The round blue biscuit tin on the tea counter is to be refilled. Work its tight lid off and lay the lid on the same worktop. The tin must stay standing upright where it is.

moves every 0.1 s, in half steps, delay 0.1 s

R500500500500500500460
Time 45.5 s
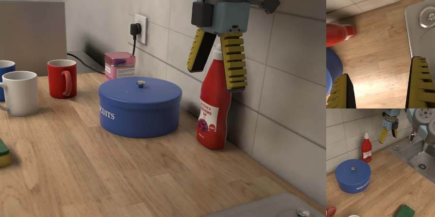C521 R524548404500600500544500410092e469491393

R490504514500500500460
R478508535500500500460
R466514557500500500470e473514530
R457518573e469522538
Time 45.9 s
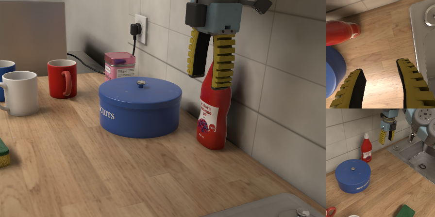C521 R520549411500600500544500410047e466492396

R450520583e467520539
R451520585
R453518584
R453516584e480512532
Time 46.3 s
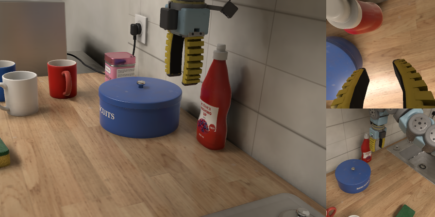C521 R509554429500600499544499410047e459495404

R452516582
R453518584
R453520584
R453518584
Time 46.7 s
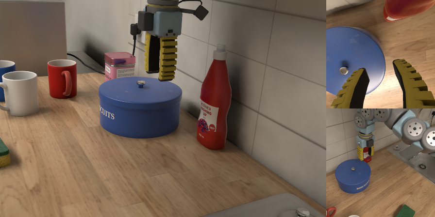C521 R498558448500600499544499410047e457496410

R457514573
R465512564e514486518
R475510550e519484515
R480506536
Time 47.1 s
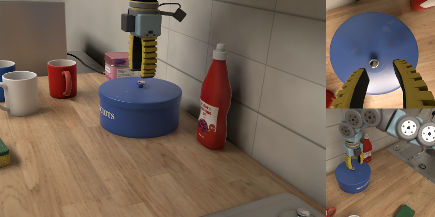C521 R490561462500600499544499410047e460493414

R484506523
hold
hold
hold
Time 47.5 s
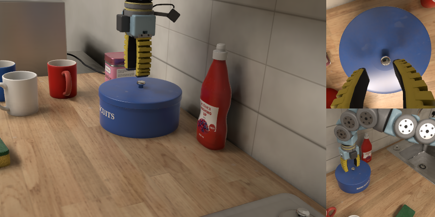C521 R488562465500600500544500410047e460493416

R504502501
R513512495
R521522490
R516526489
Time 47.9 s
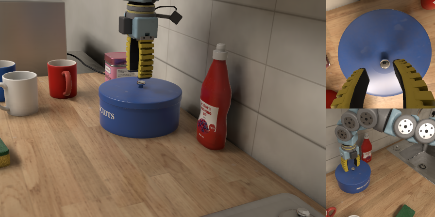C521 R491565464500600500544500410047e462494415

R505524495
R500520500
R500516500
R502508500
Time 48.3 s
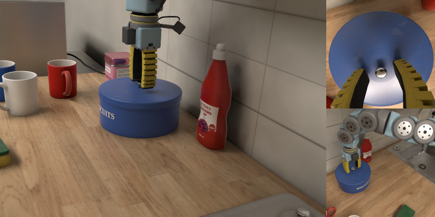C521 R492569464500600500544500410047e463496414

R500504500500500502500
hold
hold
hold
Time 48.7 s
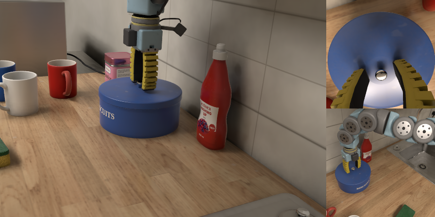C521 R492570464499600500544500410047e464496414

hold
R498504498500500498486
R495508497500500498460
R496506499500500500460
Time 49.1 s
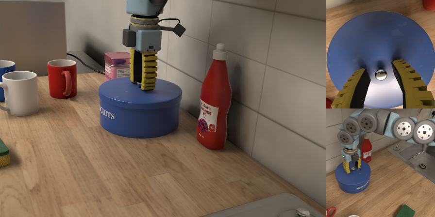C521 R491570463500600500544500410028e463497414

R500502500500500500472
hold
hold
R500498500
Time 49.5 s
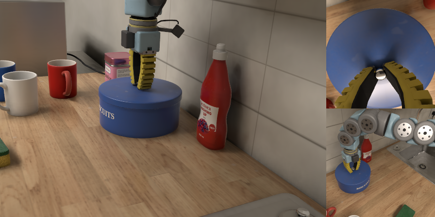C521 R491571463500600500544500410014e463497414

R500494500
R500488500
R500482500
R500476500
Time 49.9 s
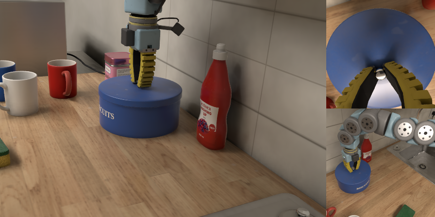C521 R491568463500600500544500410013e462496414

R500468502
R500464502
R500466500
R500480500
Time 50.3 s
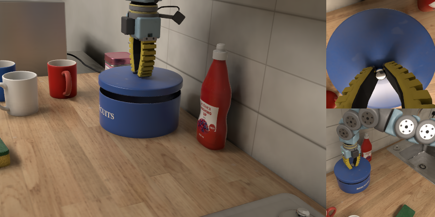C521 R491561463500600500544500410013e461493415

hold
R500500500
hold
R501500496
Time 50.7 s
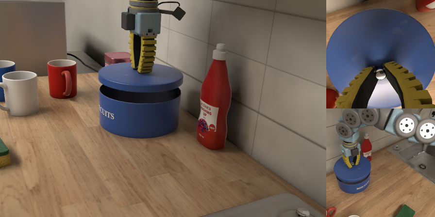C521 R491561463500600500544500410013e461493415

R502500479
R504498458
R502500445e449528487
R503500442
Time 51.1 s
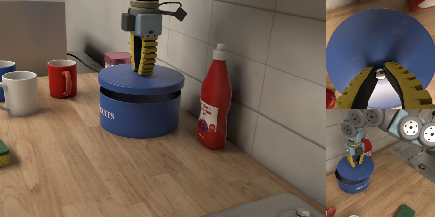C521 R492560455500600501544501410013e454496412

R503504442498500498500
R510500433
R505500418
R506502405
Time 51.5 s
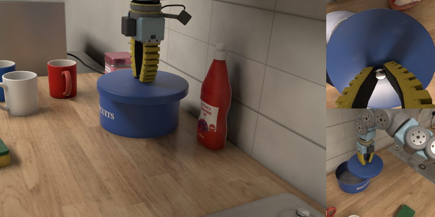C521 R493560440500600502544501410013e445500409

R506502403
R509504407
R509510409
R510520411e495512474
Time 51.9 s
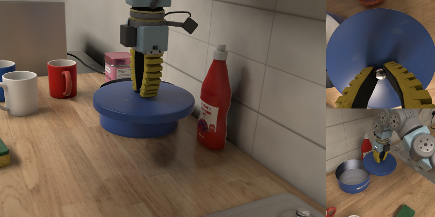C521 R495562419501600501544501410013e440504404

R506532413
R506548424
R507562438
R504568458
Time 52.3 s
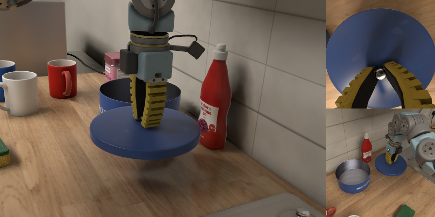C521 R496572402500600500544500410013e439511397

R501562475
R502550489
R501540496
R500530498
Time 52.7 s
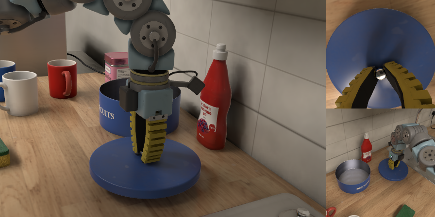C521 R496585398500600500544500410013e440518392

R500522500
R500516502
R500512502
R502508500
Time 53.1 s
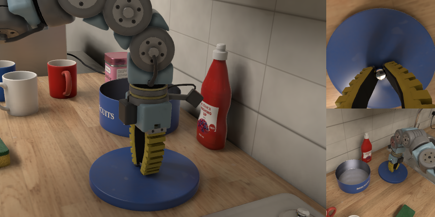C521 R496588398500600500544500410013e439520391

hold
hold
R500502500500500500517
R500502500500500500523
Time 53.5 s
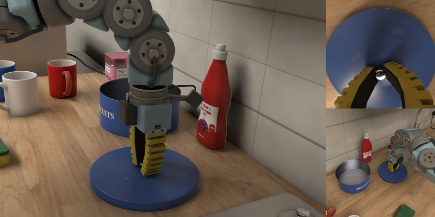C521 R496589398500600500544500410014e440520391

hold
hold
hold
R500502498500500500536
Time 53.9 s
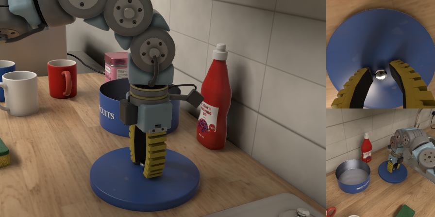C521 R496588398500600500544500410035e440520391

R500490498500500498500
R500476500501500496540
R500450502505500493525e484470513
R502430502505500493500
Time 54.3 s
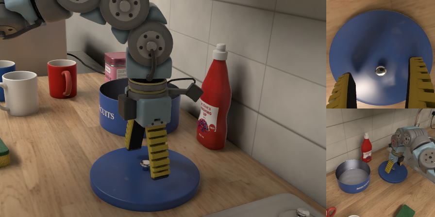C521 R496582398503600502544501410092e437517393

R500432502505500493500
R500446500503500495500
R496472499502500498500
hold
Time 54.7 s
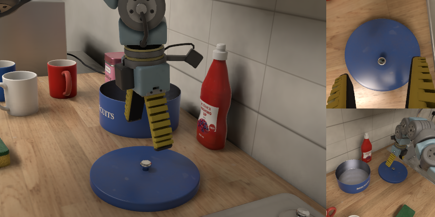C521 R497571398508600506544502410092e435511395

R500500500
hold
hold
hold
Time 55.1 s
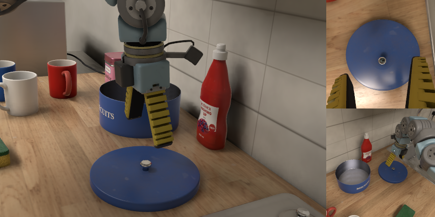C521 R496571399508600505544501410092e435511395

hold
hold
hold
hold
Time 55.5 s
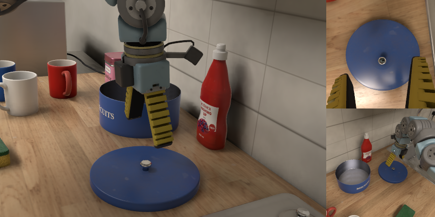C521 R497571398508600505544501410092e435511395

hold
hold
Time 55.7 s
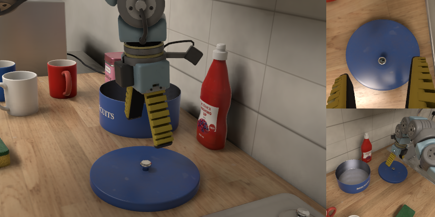C521 R497571398508600505544501410092e435511395

hold
hold
hold
hold
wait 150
done
